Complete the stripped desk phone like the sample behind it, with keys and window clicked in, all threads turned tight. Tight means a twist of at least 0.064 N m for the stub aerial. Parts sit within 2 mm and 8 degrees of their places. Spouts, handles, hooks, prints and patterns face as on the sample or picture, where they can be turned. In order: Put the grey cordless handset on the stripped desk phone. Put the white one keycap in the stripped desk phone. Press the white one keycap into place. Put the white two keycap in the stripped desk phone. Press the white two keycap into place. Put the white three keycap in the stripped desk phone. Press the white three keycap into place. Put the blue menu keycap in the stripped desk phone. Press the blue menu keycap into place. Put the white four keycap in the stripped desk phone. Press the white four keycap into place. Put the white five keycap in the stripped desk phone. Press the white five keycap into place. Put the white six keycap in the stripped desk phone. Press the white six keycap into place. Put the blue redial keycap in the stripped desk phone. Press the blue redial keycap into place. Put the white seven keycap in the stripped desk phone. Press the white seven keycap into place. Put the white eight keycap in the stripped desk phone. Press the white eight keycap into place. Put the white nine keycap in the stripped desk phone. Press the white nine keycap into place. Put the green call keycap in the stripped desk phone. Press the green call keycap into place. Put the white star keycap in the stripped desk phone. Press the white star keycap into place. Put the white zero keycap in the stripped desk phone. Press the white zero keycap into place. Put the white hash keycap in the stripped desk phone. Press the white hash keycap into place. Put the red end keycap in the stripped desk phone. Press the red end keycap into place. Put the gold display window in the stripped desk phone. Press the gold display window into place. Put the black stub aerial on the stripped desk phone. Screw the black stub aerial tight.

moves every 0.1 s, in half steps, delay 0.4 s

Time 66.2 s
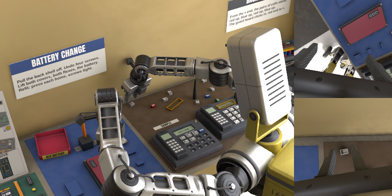C537 R478799643476593528576500565034e562747611 L467763523500600500523500597110e480725454

R500508500
hold
hold
R500500500500500500466
hold
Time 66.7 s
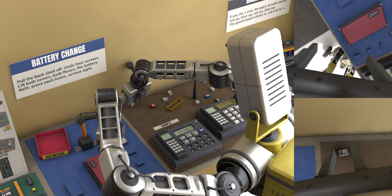C537 R478804643476593529577500564034e562749611 L467763523500600500523500597110e480725454

hold
hold
R501498498
R508486492
R520474482500502500500
R541470465498504499500e546456536
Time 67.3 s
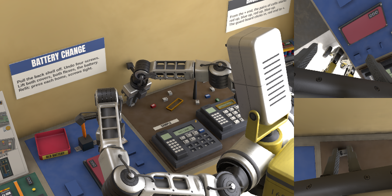C537 R478805643476593529576500564019e562749611 L467763523500600500523500597110e480725454

R559470447498506499500
R571470434498506499500
R578474428499506497500
R581476425501506498500
R581478425500506500500
